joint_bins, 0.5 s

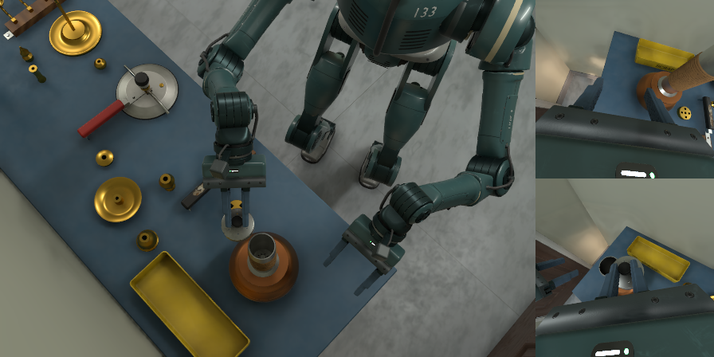R joints 69 15 -29 85 -139 89 10, 648 -101 1106, 68 33 -66, 44 -90 0, 21. L joints 53 22 -33 95 -146 81 19, 635 127 987, 70 -25 -67, -33 -95 1, 72. Torso joints 348. Base. Camera 839 60 2047, -29 -14 -95, -43 91 -1

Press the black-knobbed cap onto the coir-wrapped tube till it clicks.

129 128 128 127 128 128 127 0 128 128 128 125 126 126 127 167 128 128 128 128
